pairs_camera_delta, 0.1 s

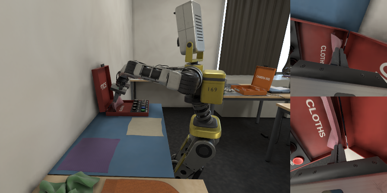R -218 -19 1363, -34 90 28, -94 -34 -6, 2. L -225 30 1192, -34 90 28, -94 -34 -6, 2. Base. Camera 466, 0 -96 -28

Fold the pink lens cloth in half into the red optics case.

R: position x=+12 y=+12 z=+3 rotation rx=-0.2 ry=+0.1 rz=-0.1 grip=-2 | L: position x=+12 y=+12 z=+2 rotation rx=-0.1 ry=+0.0 rz=-0.1 grip=+2 | base forward=+0 left=+0 turn_left=+0.0
